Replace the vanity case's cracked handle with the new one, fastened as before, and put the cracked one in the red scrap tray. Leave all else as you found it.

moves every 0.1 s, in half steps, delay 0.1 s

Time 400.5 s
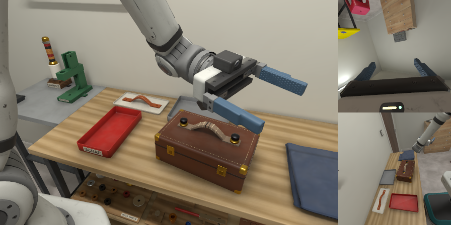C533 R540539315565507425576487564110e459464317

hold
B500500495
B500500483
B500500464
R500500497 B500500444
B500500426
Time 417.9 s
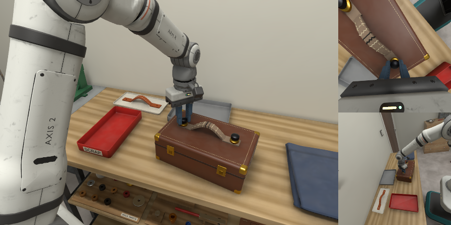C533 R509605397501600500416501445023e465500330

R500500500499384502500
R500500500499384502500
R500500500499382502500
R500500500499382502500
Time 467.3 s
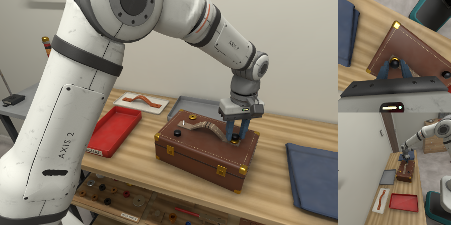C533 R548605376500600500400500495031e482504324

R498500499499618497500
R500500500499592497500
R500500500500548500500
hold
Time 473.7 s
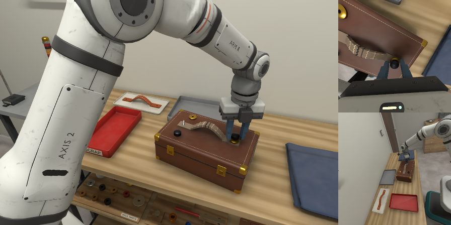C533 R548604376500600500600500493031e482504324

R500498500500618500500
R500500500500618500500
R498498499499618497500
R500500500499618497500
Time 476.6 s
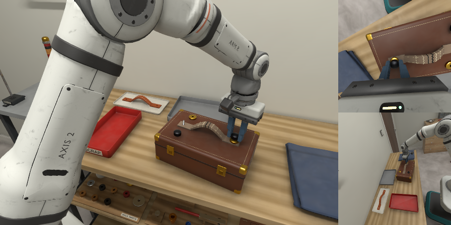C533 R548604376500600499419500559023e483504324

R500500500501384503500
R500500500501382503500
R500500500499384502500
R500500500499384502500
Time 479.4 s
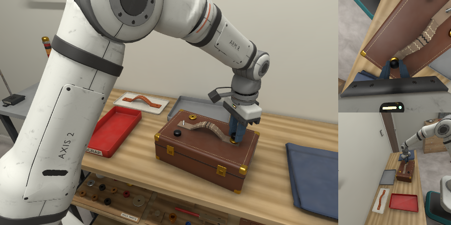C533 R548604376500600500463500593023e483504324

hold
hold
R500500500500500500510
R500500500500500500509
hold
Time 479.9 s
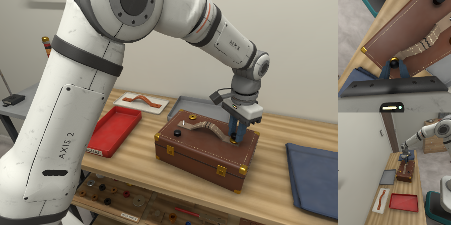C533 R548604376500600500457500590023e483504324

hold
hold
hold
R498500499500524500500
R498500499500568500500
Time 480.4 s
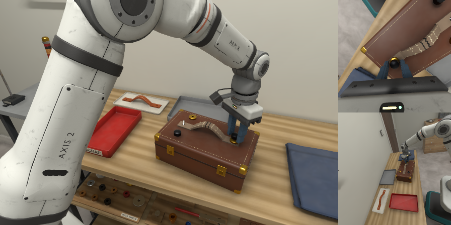C533 R548604376500600500457500590032e483504324

R500498500498600499500
R500498500499612497500
R500500500501614498500
R500500500501616498500
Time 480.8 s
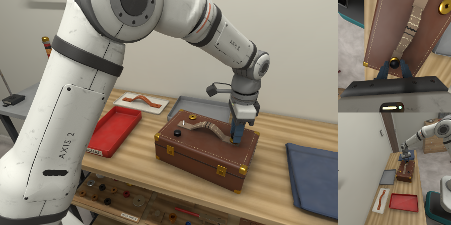C533 R547604376500600499516501599032e482504324

R500500500500616500500
R500500500498614499500
R500500500498614499500
R500500500500614500500
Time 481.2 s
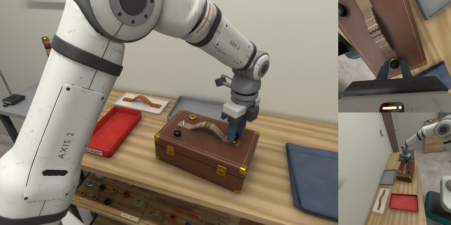C533 R547604376500600500583500556032e482504324

R500500500501614498500
R500498500501614498500
R498498499498614499500
R500500500500614500500
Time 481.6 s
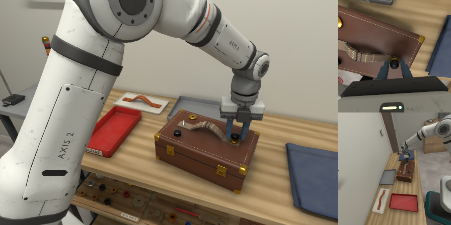C533 R548604376500600501598500478032e482504324

R500500500500616500500
R500500500501616498500
R500500500499614497500
R500500500498614499500
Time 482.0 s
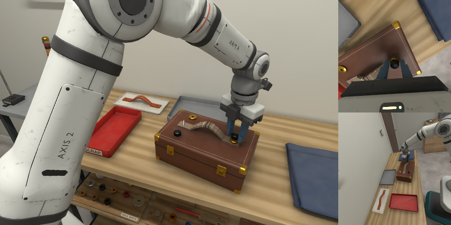C533 R548604376500600500551500414032e482504324

R500498500500614500500
R500500500501614498500
R498500499501614498500
R498500499500614500500
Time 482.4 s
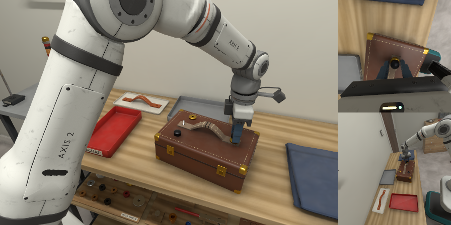C533 R548604376501600500473500404032e482504324

R501498498500614500500
R501500498499614497500
R500500500499616497500
R499500502501616498500
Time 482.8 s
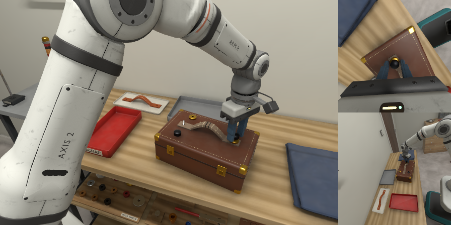C533 R548604375500600500411500454032e482504324

R500500500501614498500
R500500500500614500500
R500498500500590500500
R500498500500548500500
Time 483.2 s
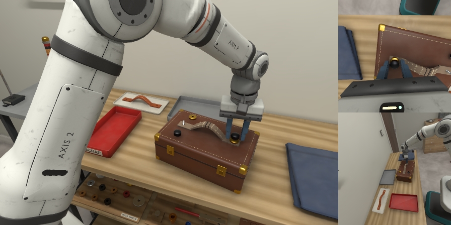C533 R547604376500600500406500533032e482504324

hold
hold
hold
R500500500500498500468
hold
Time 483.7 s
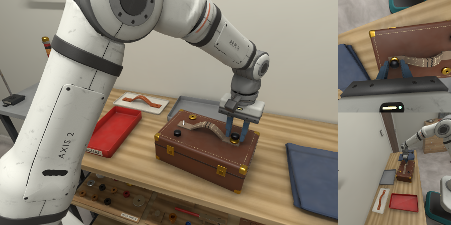C533 R547604376500600500415500552032e482504324

hold
hold
hold
hold
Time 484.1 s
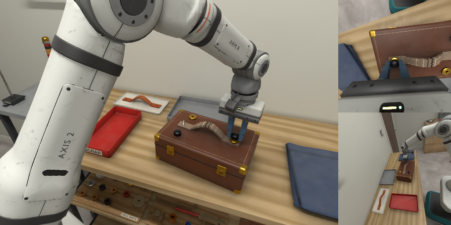C533 R547604376500600500414500552023e482504324

R500500500500478500500
R500500500500434500500
R500500500500402500500
R500500500500390500500
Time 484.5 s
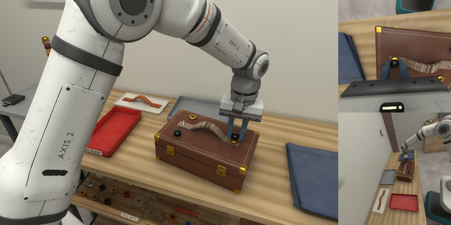C533 R547604376500600500403500524023e482504324

R500498500499388502500
R500498500499388502500
R500498500501388503500
R500498500501388503500
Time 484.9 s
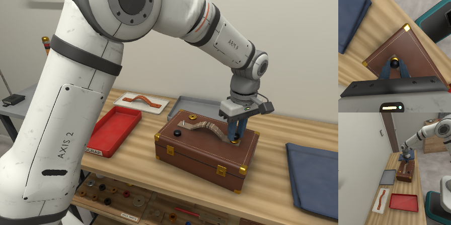C533 R547604376501600500414500448023e482504324

R500498500499388502500
R500498500499388502500
R500498500499388502500
R500498500499388502500
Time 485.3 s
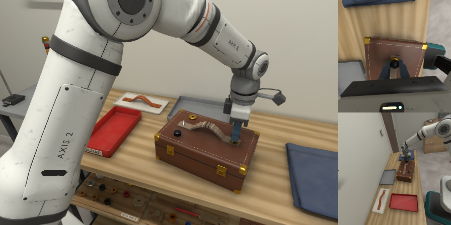C533 R547604376500600500477500403023e482504324

R500498500499388502500
R500498500499388502500
R500496500500388500500
R500496500502388501500
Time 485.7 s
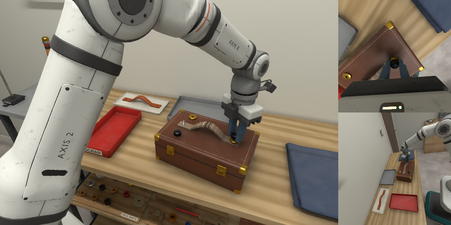C533 R547604375500600500554500416023e482504324

R500496500501388503500
R500496500499388502500
R500496500500388500500
R500496500502388501500
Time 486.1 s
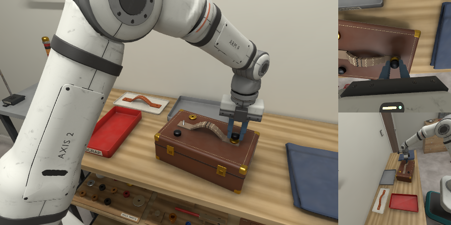C533 R547604375500600500598500479023e482504324

R500496500501388503500
R500496500499388502500
R500496500500412500500
R500498500500454500500
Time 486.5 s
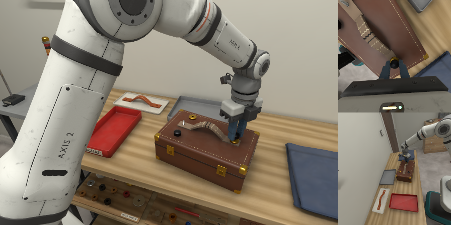C533 R548603376500600500584500555023e482504324

hold
hold
hold
R498484499500502500500
R499470502500506500500
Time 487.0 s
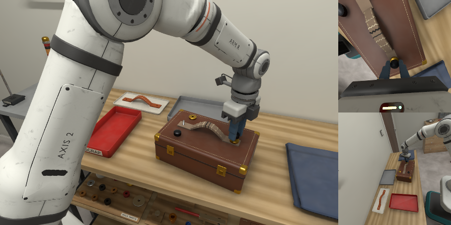C533 R548603376500600500577500564023e482504324

R501460507500516500500
R501462514500526500500
R501468526500534500500
R502476538500538500500
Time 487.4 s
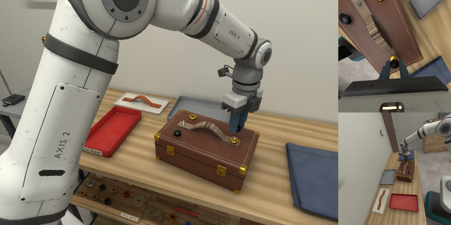C533 R548597377500600500583500555023e481503323

R504490546500540500500
R504504546500540500500
R502518540500540500500
R502532533500538500500
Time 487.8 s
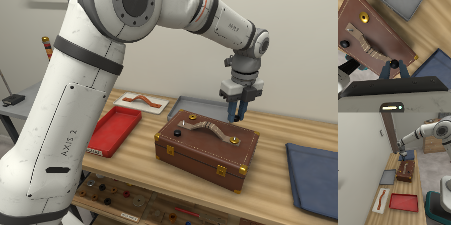C533 R548594386500600500595500530023e482506328

R502538524501538498500
R501540514501534498500
R499538506500526500500
R501536503500514500500
